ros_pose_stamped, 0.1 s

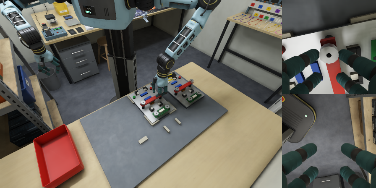R 324 -256 193, -7 -6 -100, 61 -79 0, 31, tips 19 -23 131, 19 24 131, -19 24 131, -19 -23 131. L 237 368 90, 5 -7 -100, 79 62 0, 24, tips 19 20 131, 19 -20 131, -19 -18 131, -19 19 131. Base. Camera 810 428 716, -64 -19 -75, -27 96 -1
right_pose: {position: {x: 0.3237, y: -0.2563, z: 0.1926}, orientation: {x: 0.946, y: 0.321, z: -0.044, w: 0.015}}
right_gripper: {position: 0.0308}
right_thumb: {thumb_x: 0.0189, thumb_y: -0.0234, thumb_z: 0.1306}
right_index: {index_x: 0.0186, index_y: 0.0237, index_z: 0.1305}
right_middle: {middle_x: -0.0186, middle_y: 0.0235, middle_z: 0.1310}
right_ring: {ring_x: -0.0186, ring_y: -0.0235, ring_z: 0.1309}
left_pose: {position: {x: 0.2366, y: 0.3675, z: 0.0904}, orientation: {x: 0.438, y: 0.898, z: -0.019, w: 0.038}}
left_gripper: {position: 0.0237}
left_thumb: {thumb_x: 0.0187, thumb_y: 0.0196, thumb_z: 0.1309}
left_index: {index_x: 0.0186, index_y: -0.0203, index_z: 0.1310}
left_middle: {middle_x: -0.0186, middle_y: -0.0181, middle_z: 0.1309}
left_ring: {ring_x: -0.0186, ring_y: 0.0185, ring_z: 0.1308}
base: {forward: 0.0000, left: 0.0000, turn_left: 0.000}

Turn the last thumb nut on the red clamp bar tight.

right_pose: {position: {x: 0.3239, y: -0.2562, z: 0.1925}, orientation: {x: 0.946, y: 0.321, z: -0.043, w: 0.014}}
right_gripper: {position: 0.0310}
right_thumb: {thumb_x: 0.0187, thumb_y: -0.0242, thumb_z: 0.1307}
right_index: {index_x: 0.0186, index_y: 0.0234, index_z: 0.1305}
right_middle: {middle_x: -0.0186, middle_y: 0.0230, middle_z: 0.1309}
right_ring: {ring_x: -0.0186, ring_y: -0.0229, ring_z: 0.1308}
left_pose: {position: {x: 0.2277, y: 0.3642, z: 0.0895}, orientation: {x: 0.642, y: 0.766, z: -0.028, w: 0.032}}
left_gripper: {position: 0.0068}
left_thumb: {thumb_x: 0.0187, thumb_y: 0.0160, thumb_z: 0.1294}
left_index: {index_x: 0.0186, index_y: -0.0143, index_z: 0.1290}
left_middle: {middle_x: -0.0186, middle_y: -0.0130, middle_z: 0.1289}
left_ring: {ring_x: -0.0186, ring_y: 0.0135, ring_z: 0.1288}
